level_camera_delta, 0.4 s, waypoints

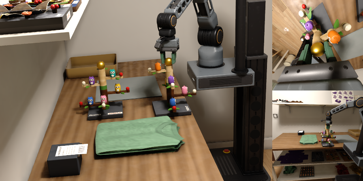R 114 520 1794, 0 100 0, -95 0 33, 38. Base. Camera 1594, -3 34 94, 100 8 0

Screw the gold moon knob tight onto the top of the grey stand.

R499499501500505500515 B500500500
